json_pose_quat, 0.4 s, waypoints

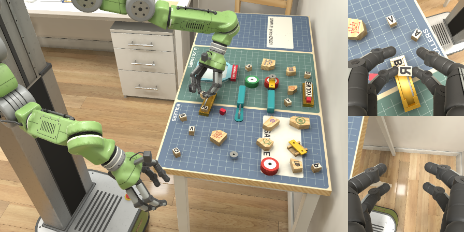R 512 -246 133, 60 14 -79, 23 -97 0, 57, tips 18 -37 146, 18 36 147, -18 36 147, -18 -36 147. L 491 235 91, -20 -57 -80, -95 33 0, 30, tips 18 23 147, 18 -23 147, -18 -19 148, -18 17 147. Base. Camera 776 -738 916, -28 68 -68, 94 33 -6
{"right": {"position": [0.512, -0.246, 0.133], "rotation": [0.038, -0.939, -0.112, -0.323], "gripper": 0.057, "thumb": [0.018, -0.037, 0.146], "index": [0.018, 0.036, 0.147], "middle": [-0.018, 0.036, 0.147], "ring": [-0.018, -0.036, 0.147]}, "left": {"position": [0.491, 0.235, 0.091], "rotation": [0.260, 0.551, -0.771, 0.184], "gripper": 0.030, "thumb": [0.018, 0.023, 0.147], "index": [0.018, -0.023, 0.147], "middle": [-0.018, -0.019, 0.148], "ring": [-0.018, 0.017, 0.147]}, "base": [0.000, 0.000, 0.000]}

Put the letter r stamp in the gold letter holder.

{"right": {"thumb": [0.018, -0.037, 0.147]}, "left": {"position": [0.504, 0.232, 0.072], "rotation": [0.227, 0.667, -0.673, 0.224], "middle": [-0.018, -0.011, 0.145], "ring": [-0.018, 0.010, 0.145]}}
